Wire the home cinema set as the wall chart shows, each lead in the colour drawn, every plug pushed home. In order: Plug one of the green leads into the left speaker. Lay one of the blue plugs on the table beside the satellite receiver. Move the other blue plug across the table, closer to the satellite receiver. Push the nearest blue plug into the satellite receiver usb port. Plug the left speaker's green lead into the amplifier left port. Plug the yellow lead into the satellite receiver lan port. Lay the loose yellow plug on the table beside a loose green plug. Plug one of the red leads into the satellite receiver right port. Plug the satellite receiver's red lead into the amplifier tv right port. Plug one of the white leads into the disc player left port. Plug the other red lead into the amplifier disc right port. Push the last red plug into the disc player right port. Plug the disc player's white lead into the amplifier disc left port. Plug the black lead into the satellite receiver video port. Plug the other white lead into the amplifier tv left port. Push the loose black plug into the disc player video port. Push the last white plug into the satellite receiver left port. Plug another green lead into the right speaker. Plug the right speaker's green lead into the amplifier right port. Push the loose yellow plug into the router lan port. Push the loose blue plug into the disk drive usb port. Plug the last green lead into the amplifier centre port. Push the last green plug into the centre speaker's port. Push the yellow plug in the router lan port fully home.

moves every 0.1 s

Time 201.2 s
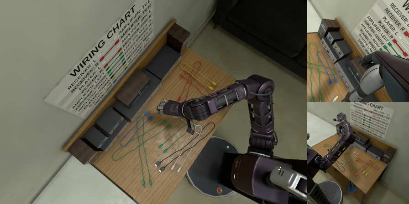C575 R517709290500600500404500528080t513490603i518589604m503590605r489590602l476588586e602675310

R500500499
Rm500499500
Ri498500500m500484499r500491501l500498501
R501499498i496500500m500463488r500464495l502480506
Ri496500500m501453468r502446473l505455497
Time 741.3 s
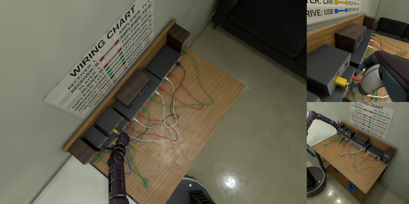C575 R451768272461587530561500580014t513520605i513558605m505537562r492534555l481533548e474699183

R508510469500496501500
R510513461500492500500
R512515455500489500500
R513517451500487500500
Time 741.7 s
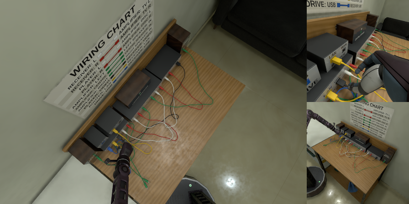C575 R455774256457586526552500586014t513521605i513557605m505537562r492534555l482532550e474696173

R513517450500485500500
R513518450500484500500
R513518450500484499500e501499480
R513518450499485499500e501500483
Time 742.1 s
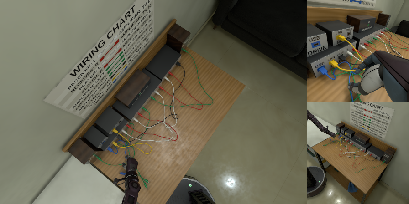C575 R460782234452586516531499595014t513521605i513557605m505537562r492534555l482532550e475695162

R511518453499487500500e500501488
R509519458499489500500e499503496
R503519472500492500500e496509500
R497518486500495500500e493515499
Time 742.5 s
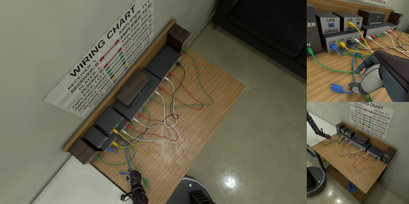C575 R463790217451587508515499599014t513521605i513557605m505537562r492534555l482532550e474697158

R496511494499497500500e494512497
R499503497e498504500
R501500499
hold
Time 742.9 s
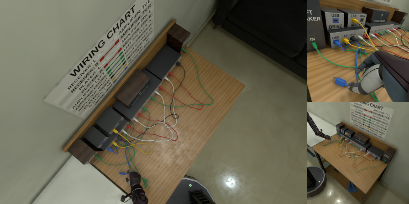C575 R462793216450587506512500599014t513521605i513557605m505537562r492534555l482532550e472700157

hold
hold
R497501499507500499500t500506499i500495499
R493504498514500499500t501517495i502485495m500500498r500500498l500501499e496531462
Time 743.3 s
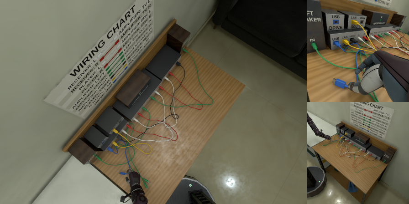C575 R461794216451587512512493599009t513524604i513555605m505537562r492534555l482532550e472702154

R492505496517500498500t500508498i501492498m500499500r500500499e498535459
R493505496517500498500t501516494i502485494m500500498r500500498l500501498e501534463
R494505497516500498500t499492502i498508503m500500502r500500501l500500501e504536466
R494505497516500498500e506535469
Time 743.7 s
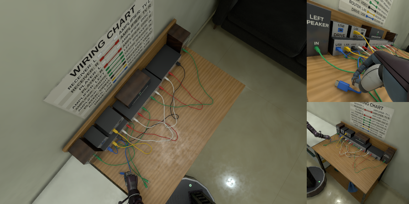C575 R458796216454583532511469594000t513532602i514548604m505536562r492534554l482533549e472717138

R494505497517500499500m500500502e507534473
R495506497517500499500r500500501e506531481
R495508497516500499500i500501500e503527491
R495510497514500499500
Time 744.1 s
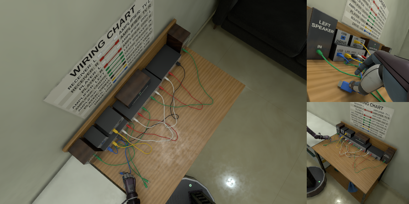C575 R455799215455574551510447584008t512524604i513554605m505536563r492534556l482533550e474730129

R497512498509500499500e498516504
R498514499e495510510
R499511500e497507506
R501507500e499507503
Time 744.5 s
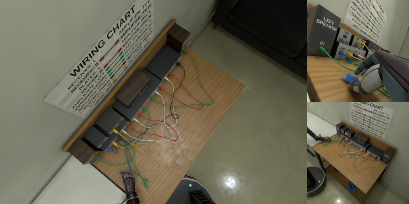C575 R454804215456571555510443581008t513524604i513554605m505536563r492534556l482533550e474736131

R501503499
hold
Rt499498501
Rt499497501
hold
R500500500495500501500t499496501
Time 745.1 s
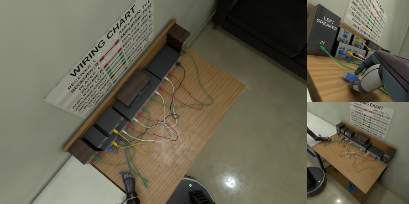C575 R455805215456571554510444582006t513527604i513554605m505536563r492534556l482533550e474736131

R500500501490500501500t498496501
R501500502491500501500t498495501
R501500502493500501500t498494501
R501501502494500500500
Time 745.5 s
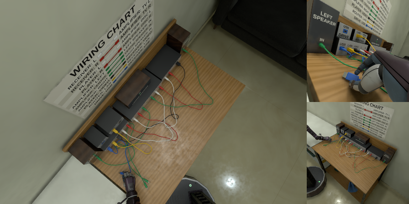C575 R455805216454577545510455589007t513526604i513554605m505536563r492534556l482533550e472732134

R501501502495500500500t498494501e498495504
R501501502495500500500e498496505
R501501503494500501500e497494507
R500501503494500501500t497494501
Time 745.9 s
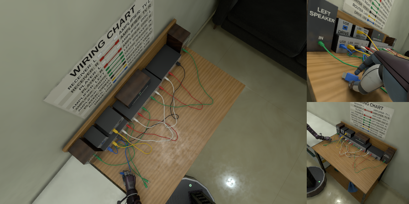C575 R455805216454580538511462592008t514524604i513554605m505536563r492534556l482533550e471729137

R500502502494500500500e497494509
R501502502496500500500
Rt497495501
hold
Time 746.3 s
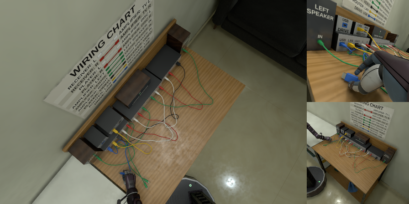C575 R455805217453582534511467594009t514524605i513554605m505536563r492534556l482533550e470726139

R500502500t496496501
hold
R500500500502500500500t495496500
R499498500505500499500e503507491
R499498498510500499500e505513486
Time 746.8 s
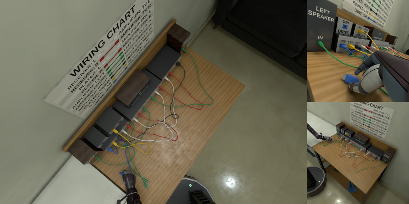C575 R454804217454580538511463592011t512522605i513554605m505536563r492534556l482533550e471727138

R500499495513500499500t496498500e505515486
R501499494
R500500495t498499500
R500501497497500500500t500499500
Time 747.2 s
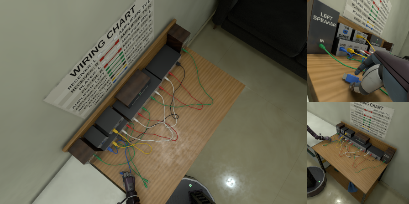C575 R454804215455577545510454588009t510524604i513554605m505536563r492534556l482533550e472731134

R500501498494500500500t500499500e499494503
R501500499495500500500t501498501
hold
R501500500498500501500t501498501
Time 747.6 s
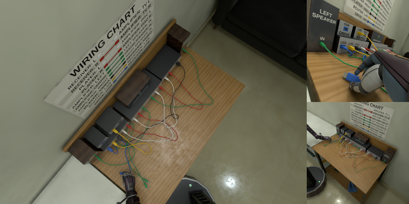C575 R454804215454579540510460591009t511524605i513554605m505536563r492534556l482533550e472729135

R501500502496500501500e498497505
R501500503495500501500t502498500
R501500503495500500500
R501500502495500500500e497493509
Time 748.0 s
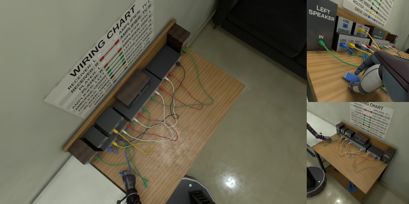C575 R455804216454582534511467594010t513523605i513554605m505536563r492534556l482533550e471726138

R500500502494500501500e498495507
R500500502494500501500
R501500502494500501500t500501500e497492511
R501500501496500501500
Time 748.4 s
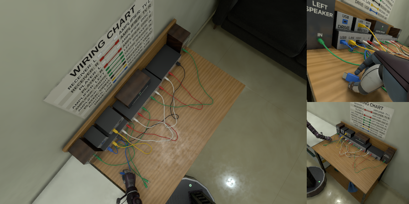C575 R454805217453584527511476596010t513523605i513554605m505536563r492534556l482533550e470723142

hold
Rt499501500
hold
R501499500501500500500t500501500i500499500
R501499500506500499500t500510498i501492498m500500499r500500499l500500499e502509491
